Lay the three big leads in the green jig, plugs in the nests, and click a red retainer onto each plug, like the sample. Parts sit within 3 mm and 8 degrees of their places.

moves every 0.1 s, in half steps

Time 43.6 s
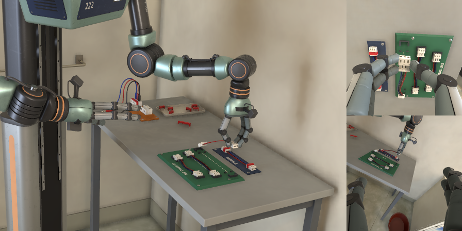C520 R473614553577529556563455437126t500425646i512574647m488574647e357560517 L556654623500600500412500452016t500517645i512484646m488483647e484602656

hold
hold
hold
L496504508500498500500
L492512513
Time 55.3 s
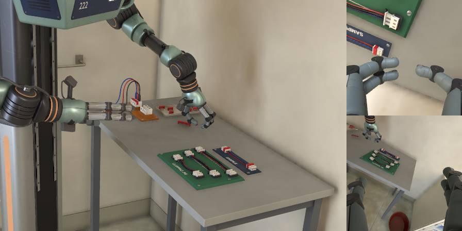C520 R469614552577529556563455437126t500425646i512574647m488574647e354560516 L534664679535593512428518567025t500526629i512484631m488484631e457574715

L476504574524540514500
L477506577522542517500t500494500
L478506575518542522500t500498500
L477506577513544526500t500499499i500502499m500502499
L478506575506544529500t500498500i500501500m500500499
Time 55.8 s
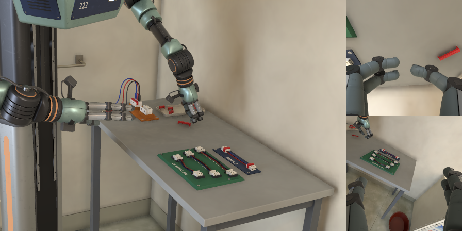C520 R469614552577529556563455437126t500425646i512574647m488574647e354560516 L528666699526595518458494591016t500519630i512485631m488485631e468557727

L478508575502546529500t500498499i500502499m500502499
L478508570496546528500t500498500i500499500m500499500
L480508567491546527500
L484506560490542522500m500499501
L486508548490536517500
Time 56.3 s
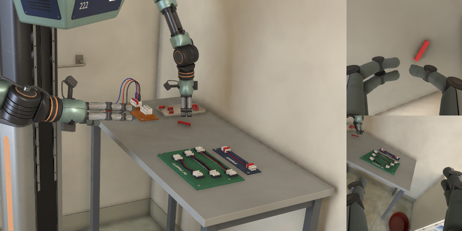C520 R469614552577529556563455437126t500425646i512574647m488574647e354560516 L521669719507599507505492600014t500516629i512485630m488485630e484540731

L486508540490534513500
L485512542490538510500
L486514540494538506500
L490520529496532502500
L493522517499520502500
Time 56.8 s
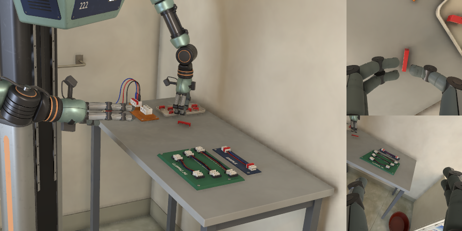C520 R469614552577529556563455437126t500425646i512574647m488574647e354560516 L518672729500600500533500594014t500516629i512485630m488485631e479545731

L496516507500510500500
hold
hold
hold
L498498499
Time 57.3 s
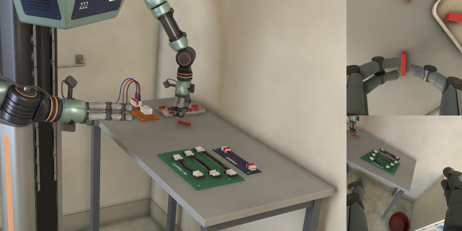C520 R469614552577529556563455437126t500425646i512574647m488574647e354560516 L518675730500600500540500592014t500516629i512485630m488485631e476548730

L497498501500498500500
L496498507500486500500
L493498517502472501500
L491500520502464501500
L491500520500464500500
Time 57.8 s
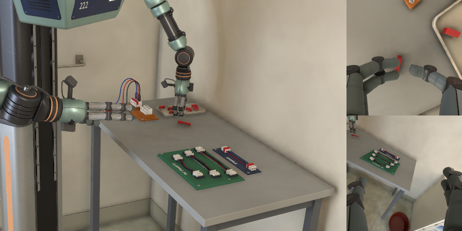C520 R469614552577529556563455437126t500425646i512574647m488574647e354560516 L516675733500600500523500597014t500516629i512485630m488485631e476548730

L491500520500464500500
L492498521500464500500
L492498521500464500500
L491500520500466500500
L491500520500464500500
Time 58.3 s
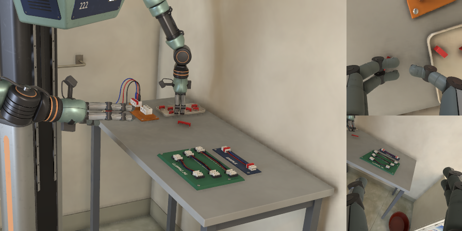C520 R469614552577529556563455437126t500425646i512574647m488574647e354560516 L514675739500600500488500599014t500516629i512485630m488485631e475548730

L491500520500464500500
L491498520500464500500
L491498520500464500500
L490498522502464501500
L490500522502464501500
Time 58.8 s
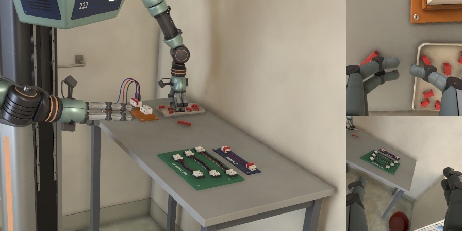C520 R469614552577529556563455437126t500425646i512574647m488574647e354560516 L512675745500600500459500591014t500516629i512485630m488485631e475548730

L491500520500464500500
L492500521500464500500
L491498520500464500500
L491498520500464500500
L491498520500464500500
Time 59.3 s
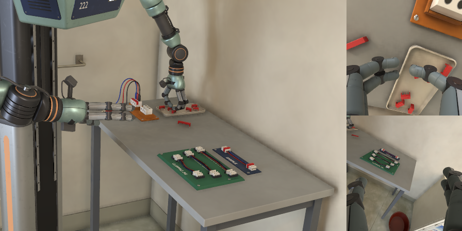C520 R469614552577529556563455437126t500425646i512574647m488574647e354560516 L509675751500600500429500571014t500516629i512485630m488485631e473549730

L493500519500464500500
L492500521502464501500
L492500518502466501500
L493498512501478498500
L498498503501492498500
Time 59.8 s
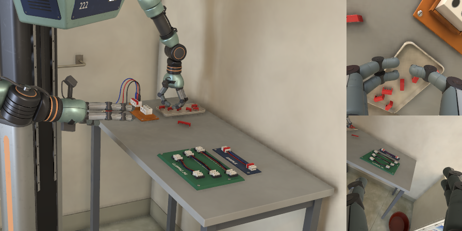C520 R469614552577529556563455437126t500425646i512574647m488574647e354560516 L507676755500600500413500550014t500516629i512485630m488485631e472551730

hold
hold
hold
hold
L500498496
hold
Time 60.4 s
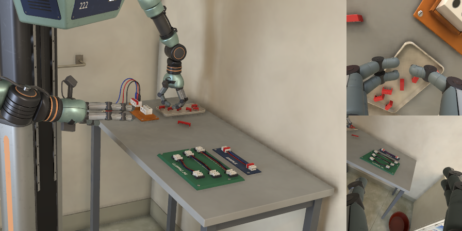C520 R469614552577529556563455437126t500425646i512574647m488574647e354560516 L508676755500600500413500550014t500516629i512485630m488485631e472551730

hold
L501498498
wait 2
L497498512500512500500
L496498528500524500500
L496498535500528500500
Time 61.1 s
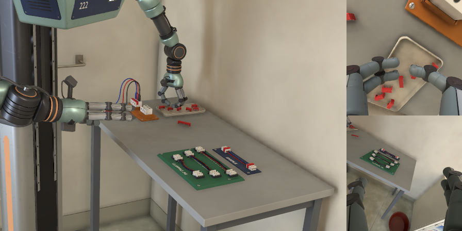C520 R469614552577529556563455437126t500425646i512574647m488574647e354560516 L507676758500600500418500557014t500516629i512485630m488485631e472552729

L496498535500530500500
L495498536500530500500
L496498535500528500500
L498498520500518500500
hold
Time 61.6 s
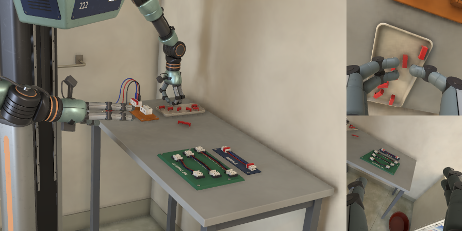C520 R469614552577529556563455437126t500425646i512574647m488574647e354560516 L506676766500600500434500575014t500516629i512485630m488485631e473557727

hold
hold
L500506500
L499516502
L500520500500498500500
L500518500
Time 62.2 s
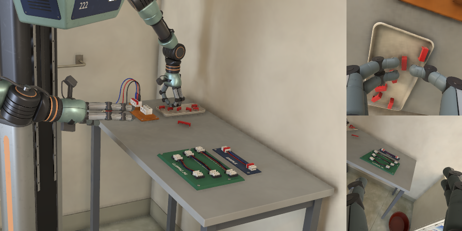C520 R469614552577529556563455437126t500425646i512574647m488574647e354560516 L506679767500600500433500574014t500516629i512485630m488485631e473561725

L499512497
L499508497
hold
hold
hold
Lt500495500i500505500m500505500
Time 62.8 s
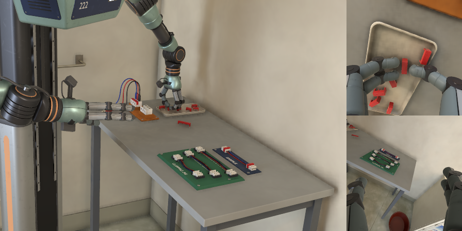C520 R469614552577529556563455437126t500425646i512574647m488574647e354560516 L506681766500600500433500574014t500516629i512485630m488485631e474564723

hold
Lm500505499
Lt500497500i500505500m500505499
Lt500497500i500505500m500505500
Lt500501500i500499500m500501500
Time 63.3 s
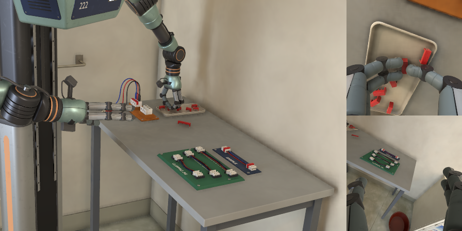C520 R469614552577529556563455437126t500425646i512574647m488574647e354560516 L506681766500600500433500574004t500512629i512490631m488490631e474564723

Lt500498498i500502498m500502498
hold
Lt500497499i500503499m500503499
Lt500497498m500503499
Lt500496498i500503499
Lt500495498i500504499m500504499
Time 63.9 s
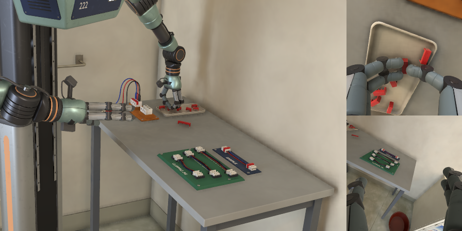C520 R469614552577529556563455437126t500425646i512574647m488574647e354560516 L506681766500600500433500574003t500512629i512491630m488491630e474564723

hold
L500492500t500494497i500504498m500505498
L500482500
L505474487503502499500t500493495i500506497m500506496
L511470460505502499500
L515472430505504499500
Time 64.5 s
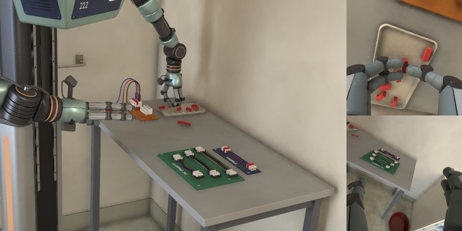C520 R469614552577529556563455437126t500425646i512574647m488574647e354560516 L508676763500600502434499575003t500511630i512491631m488491631e472555728

L522480402498504499500t500491495i500507497m500508496
L527486384495506501500
L528490387500506500500
L525492397505504496500t500490494i500508496m500509495
L521494408507502495500
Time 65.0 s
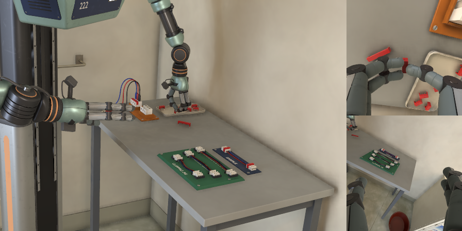C520 R470614552577529556563455437126t500425646i512574647m488574647e354560516 L514673737502600503438498578003t500511630i512491631m488492631e479543731

L519494411508504493500
L519494414509504492500
L520496405509504489500
L523496391511504485500
L527496382510504483500
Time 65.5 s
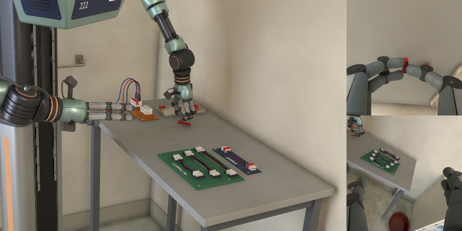C520 R469614552577529556563455437126t500425646i512574647m488574647e354560515 L519672715509599510440497580002t500512630i512492631m488492631e472551730

L527496377507506481500
L523496375502506480500
L522498374500506479500
L519498375496508479500
L515498377491508479500t500489492i500507496m500508495
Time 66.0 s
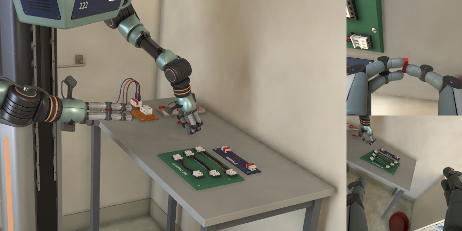C520 R469614552577529556563455437126t500425646i512574647m488574647e354560515 L526671680528595512445506583002t500512630i512492631m488492631e452578711

L514500376487508483500
L514500376484508491500
L511500377482510499500
L509502380483510506500
L510504379486508517500
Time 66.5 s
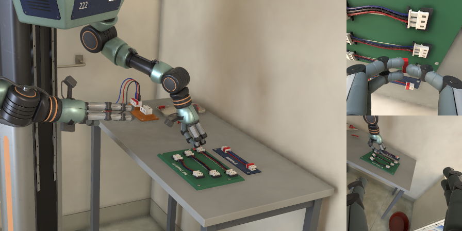C520 R469614551577529556563455437126t500425646i512574647m488574647e354560516 L529671646534594497452520585002t500512630i512492631m488492631e442594684

L508504387494508531500
L507502396501508538500
L506504409509506537500
L505508427510504531500
L504514445508504523500
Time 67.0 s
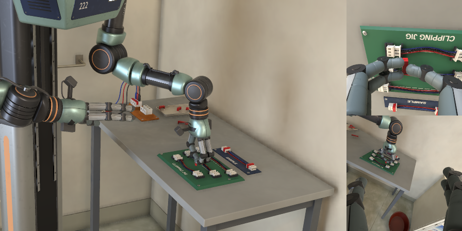C520 R469614551577529556563455437126t500425646i512574647m488574647e354560516 L531673620506600498453505588002t500512630i512492631m488492631e456603654

L501512470505502512500
L499504490
hold
L498500503500500500500
L501500503
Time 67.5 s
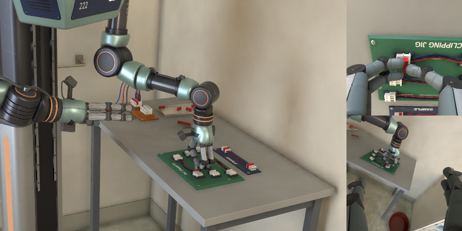C520 R469614551577529556563455437126t500425646i512574647m488574647e354560516 L530675616500600500454500589002t500512630i512492631m488492631e459603649

hold
L499502502
L495506504500498500500
L494508503
L496510502
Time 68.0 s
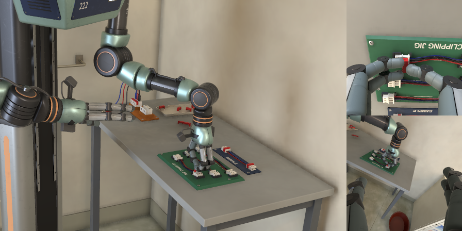C520 R469614551577529556563455437126t500425646i512574647m488574647e354560516 L530676617500600500453500588002t500512630i512492631m488492631e459603649

L499510502
L502510501
L502508501
L501506503
hold
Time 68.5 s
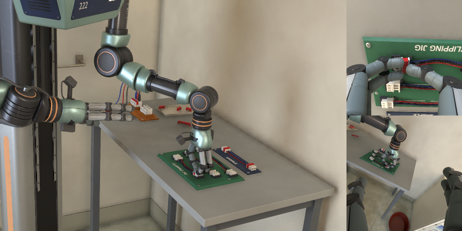C520 R469614551577529556563455437126t500425646i512574647m488574647e354560516 L530678617500600500453500588002t500512630i512492631m488492631e459603649

hold
hold
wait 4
L502504501
L502508501t500485488i500510494m500512493
L501512503t500482485i500513492m500514491
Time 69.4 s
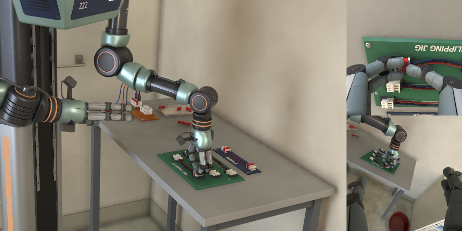C520 R469614551577529556563455437126t500425646i512574647m488574647e354560516 L530678617500600500453500588003t500511630i512491631m488491631e460603649

L501516503
L501516503i500514492m500515491
Lt500482487i500515491m500515490
hold
hold
L501506503
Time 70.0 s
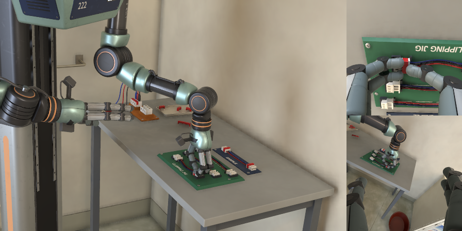C520 R469614551577529556563455437126t500425646i512574647m488574647e354560516 L530679617501600500453500588003t500512629i512491630m488491631e460603649

L501500503t500486491i500511494m500512493
Lt500495497i500504498m500504498
L501500503t500501500i500499500m500499500
Lt500502500i500498500m500498500
Lt500504500i500496500m500496500
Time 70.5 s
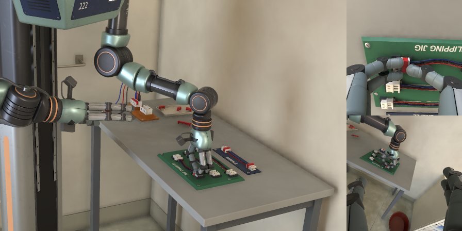C520 R469614551577529556563455437126t500425646i512574647m488574647e354560515 L530679617500600500453500588005t500513630i512491631m488491631e459603649

Lt500505500i500495500m500495500
Lt500503500i500495500m500495500
hold
hold
hold
L500496500
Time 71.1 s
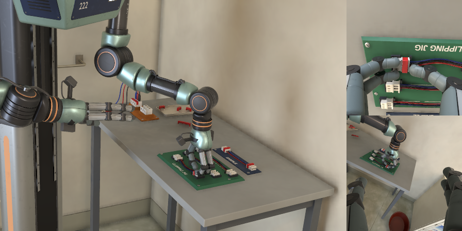C520 R469614551577529556563455437126t500425646i512574647m488574647e354560515 L530679617500600500453500588014t500516630i512485631m488485631e460603649

L500488500
L499474502
L500454504
L502436513
L504434537
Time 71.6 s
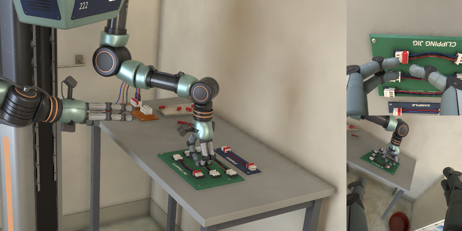C520 R469614551577529556563455437126t500425646i512574647m488574647e354560516 L530670617500600500453500588014t500516630i512485631m488485631e458603650

L506446559
L504480553
L503514532
L501520514
hold
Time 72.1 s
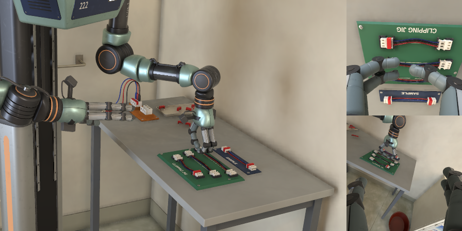C520 R469614552577529556563455437126t500425646i512574647m488574647e354560516 L531666628500600500453500588014t500516630i512485631m488485631e459603660

hold
hold
hold
hold
L499500502
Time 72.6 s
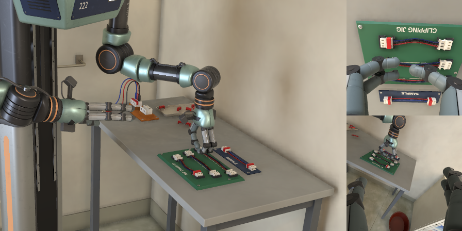C520 R469614551577529556563455437126t500425646i512574647m488574647e354560516 L531666627500600500453500588014t500516630i512485631m488485631e459603660

L499502502
hold
L501500503
hold
hold
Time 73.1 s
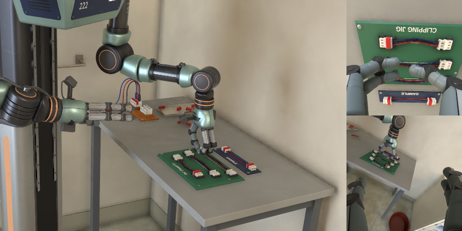C520 R469614551577529556563455437126t500425646i512574647m488574647e354560516 L531666628500600500453500588014t500516630i512485631m488485631e459603661

B496503500
B486509500
B473518500
B466523500
B468521500
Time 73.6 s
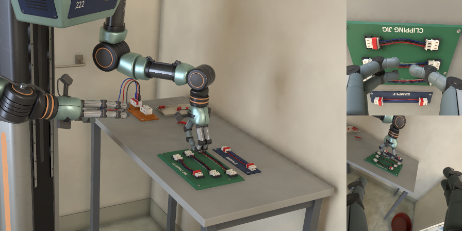C520 R464614560577529557563456436126t500425646i512574647m488574647e348560525 L526666636500600501453499588014t500516630i512485631m488485631e453603670

B480513500
hold
hold
hold
hold
